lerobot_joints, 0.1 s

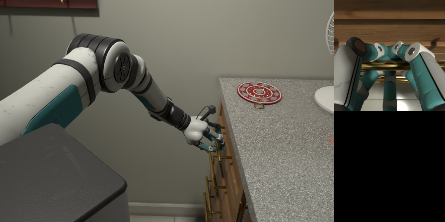R joints 69 76 63 -78 51 -88, 138 -740 21, -61 -54 -59, -4 76 -65, 11, tips 0 -15 145, 10 -5 146, 7 8 147, -7 12 149, -5 -1 147. Torso joints 697. Camera -246 -56 679, 56 -61 -56, -73 -69 1
{"j1.pos": 69.2, "j2.pos": 76.1, "j3.pos": 63.0, "j4.pos": -77.6, "j5.pos": 50.8, "j6.pos": -88.3, "grip.pos": 7, "thumb_x.pos": 0.0, "thumb_y.pos": -15.4, "thumb_z.pos": 144.7, "index_x.pos": 9.7, "index_y.pos": -5.3, "index_z.pos": 145.9, "middle_x.pos": 6.6, "middle_y.pos": 8.4, "middle_z.pos": 146.9, "ring_x.pos": -7.2, "ring_y.pos": 12.2, "ring_z.pos": 149.1, "little_x.pos": -4.7, "little_y.pos": -0.6, "little_z.pos": 146.9, "t1.pos": 697.0}

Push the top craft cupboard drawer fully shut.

{"j1.pos": 68.8, "j2.pos": 75.1, "j3.pos": 64.0, "j4.pos": -77.4, "j5.pos": 51.0, "j6.pos": -88.0, "grip.pos": 9, "thumb_x.pos": 0.0, "thumb_y.pos": -19.4, "thumb_z.pos": 143.7, "index_x.pos": 13.7, "index_y.pos": -6.3, "index_z.pos": 144.9, "middle_x.pos": 8.6, "middle_y.pos": 10.4, "middle_z.pos": 145.9, "ring_x.pos": -9.2, "ring_y.pos": 13.2, "ring_z.pos": 147.1, "little_x.pos": -10.7, "little_y.pos": -3.6, "little_z.pos": 144.9, "t1.pos": 697.2}
